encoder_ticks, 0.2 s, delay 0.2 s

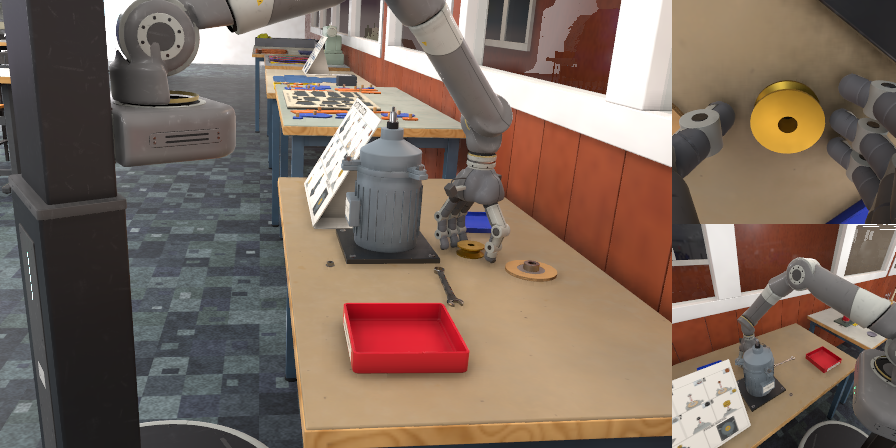R joints 15 66 6 74 -20 47 -110, 702 -124 23, 0 1 -100, -3 100 1, 80, tips 0 -53 176, 30 52 178, 0 50 178, -30 52 178. Torso joints 763. Base. Camera -317 -1035 488, 55 77 -31, 82 -57 4
2216,2796,2115,2889,1819,2588,792,80,0,-53,176,30,52,178,0,50,178,-30,52,178,763,0,0,2048

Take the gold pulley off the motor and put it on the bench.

2215,2755,2116,2914,1814,2606,790,80,0,-53,176,30,52,178,0,51,178,-30,51,178,763,0,0,2048
